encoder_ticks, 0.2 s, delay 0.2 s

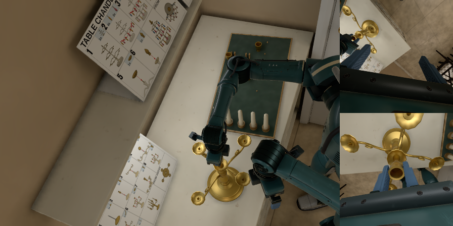R joints 90 28 -81 89 -91 99 88, 498 -112 294, 1 -1 -100, -46 -89 0, 30. L joints 153 22 -120 79 -35 102 -133, 399 122 581, 0 0 -100, 0 100 0, 110. Torso joints 498. Base. Camera 524 443 1626, 7 -52 -85, -95 22 -21
3076,2370,1121,3058,1017,3173,3048,30,3789,2293,678,2947,1653,3210,538,110,498,0,0,2048

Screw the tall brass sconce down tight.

3070,2373,1128,3061,1019,3176,3642,0,3789,2294,678,2947,1653,3210,538,110,497,0,0,2048
